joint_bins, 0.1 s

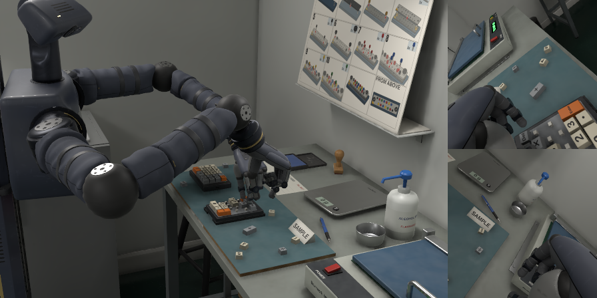R joints 105 75 -89 111 86 -73 24, 506 -344 223, -8 -1 -100, 97 21 -9, 12, tips 15 28 124, 15 66 126, 6 43 74, -10 40 66, -21 39 60. L joints 90 23 -104 85 110 -38 -29, 549 -38 64, 1 -8 -100, -18 98 -8, 14, tips 15 -26 125, 15 -67 125, 7 -43 74, -10 -40 66, -21 -39 59. Torso joints 577. Base. Camera 143 -1485 793, 21 91 -36, 97 -23 1

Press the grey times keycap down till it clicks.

128 128 128 128 128 128 128 29 128 128 128 128 128 128 128 128 128 128 128 128 128 128 128 126 128 129 129 127 131 127 38 128 128 128 128 128 128 128 128 128 128 128 128 128 128 128 128 128 128 128
